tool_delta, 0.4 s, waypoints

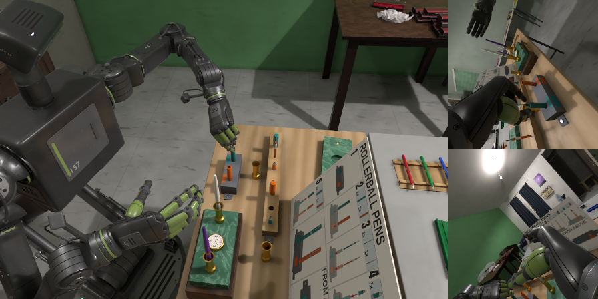R -134 512 424, 41 0 91, 89 -24 -40, 96, tips 15 -12 123, 21 106 124, 4 106 125, -13 107 122, -28 104 102. L -12 699 741, 48 86 -16, 16 9 98, 7, tips 15 -31 125, 15 -63 126, 6 -43 72, -10 -40 64, -22 -39 58. Camera 801, -3 69 72, 100 5 0

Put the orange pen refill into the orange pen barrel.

R500500500 L499499498500500500499t500500500i500501500m500500503r500500501l501500501
